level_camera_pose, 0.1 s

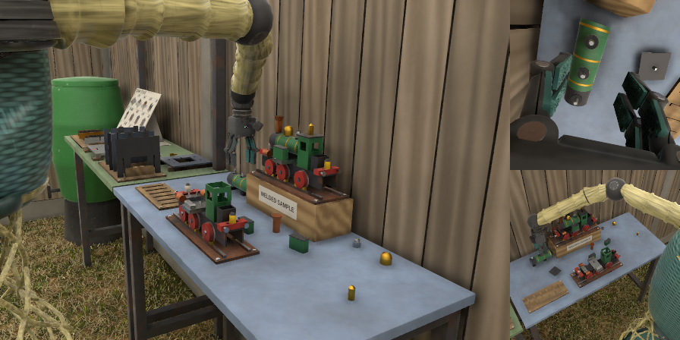R -41 359 1484, -1 100 -1, -84 -1 -55, 65. Base. Camera 484, 0 26 97, 100 -2 0
R490590621499600499416499445065 B500500500

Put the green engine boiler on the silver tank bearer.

R492594625500600500416500445065
